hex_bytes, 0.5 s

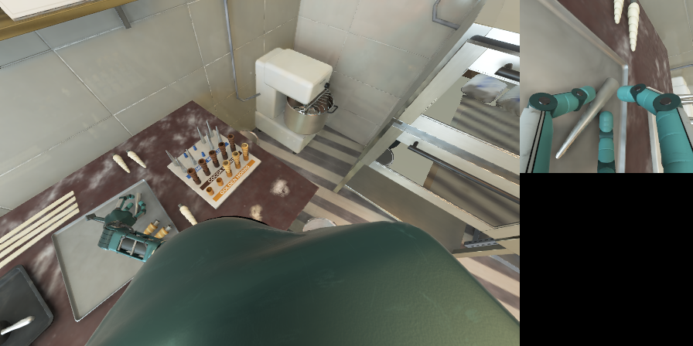R -551 722 270, -14 50 85, 81 -43 39, 32, tips 0 -24 152, 21 12 152, -21 12 153. Base. Camera 1534, 0 86 50, 100 0 0

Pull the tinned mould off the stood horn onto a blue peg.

7B07D28348098057F7E3280086A8007AC7DB80185D7C4802800800800
